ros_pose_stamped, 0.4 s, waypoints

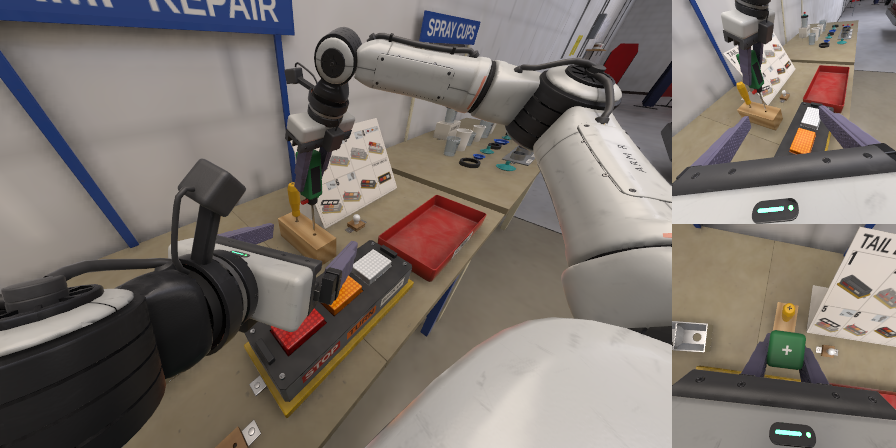R 577 -271 232, 38 7 -92, 17 -99 0, 42. L 376 -158 248, 54 -71 -45, -80 -60 0, 128. Base. Camera 142 -49 475, 65 -45 -61, -57 -82 0
right_pose: {position: {x: 0.5775, y: -0.2713, z: 0.2321}, orientation: {x: -0.977, y: -0.083, z: -0.198, w: 0.017}}
right_gripper: {position: 0.0418}
left_pose: {position: {x: 0.3758, y: -0.1578, z: 0.2485}, orientation: {x: 0.763, y: -0.379, z: 0.469, w: 0.232}}
left_gripper: {position: 0.1280}
base: {forward: 0.0000, left: 0.0000, turn_left: 0.000}

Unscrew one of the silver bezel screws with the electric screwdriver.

right_pose: {position: {x: 0.5453, y: -0.2556, z: 0.2472}, orientation: {x: -0.934, y: -0.295, z: -0.190, w: 0.059}}
right_gripper: {position: 0.0325}
left_pose: {position: {x: 0.3757, y: -0.1580, z: 0.2486}, orientation: {x: 0.763, y: -0.380, z: 0.469, w: 0.232}}
base: {forward: -0.0002, left: 0.0001, turn_left: 0.000}
